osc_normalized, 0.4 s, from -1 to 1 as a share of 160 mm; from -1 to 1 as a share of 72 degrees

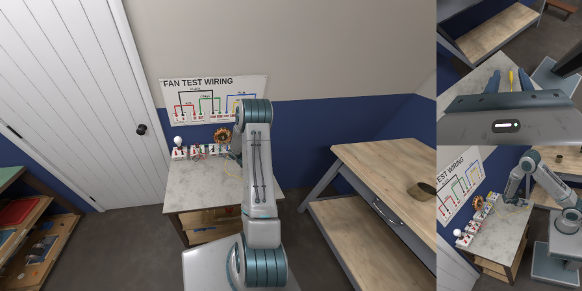R 382 -227 89, -55 -52 -65, -69 73 0, 40. Base. Head -16 42. Camera 5 127 771, 72 -20 -67, -27 -96 0

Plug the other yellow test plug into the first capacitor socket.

[-0.010, -0.001, -0.024, -0.001, 0.003, 0.001, 0.27, 0.000, 0.000, 0.000, 0.000, 0.000]
